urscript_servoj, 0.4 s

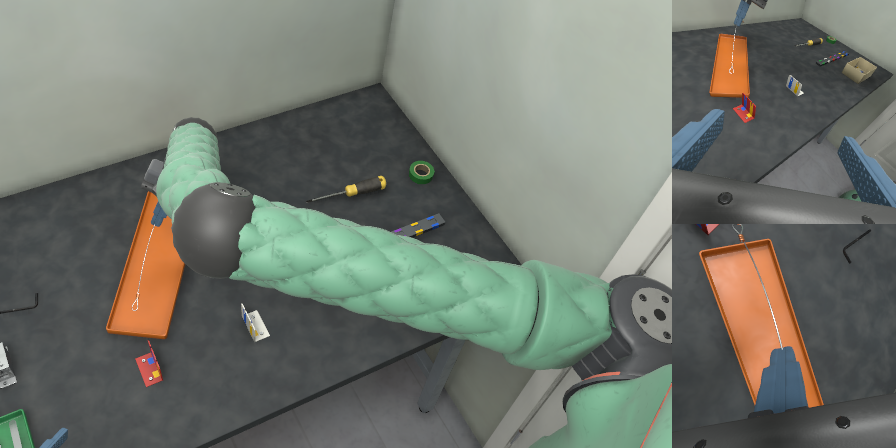R joints 101 -7 129 84 -80 -68 3, 880 -516 172, 33 31 -89, 93 4 36, 0. L joints 36 20 -29 99 -89 82 -51, 765 -10 284, -12 -89 -44, -99 13 1, 110. Torso joints 809. Camera 418 285 1357, 7 -60 -80, -97 -22 8
servoj([1.7669, -0.1167, 2.2429, 1.4602, -1.4000, -1.1832, 0.0588]) # right
rq_move(255) # right
servoj([0.6266, 0.3551, -0.4989, 1.7308, -1.5518, 1.4269, -0.8975]) # left
rq_move(0) # left
set_torso([0.809])

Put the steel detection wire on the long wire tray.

servoj([1.6580, -0.0780, 2.1920, 1.3214, -1.3523, -1.2155, -0.0054]) # right
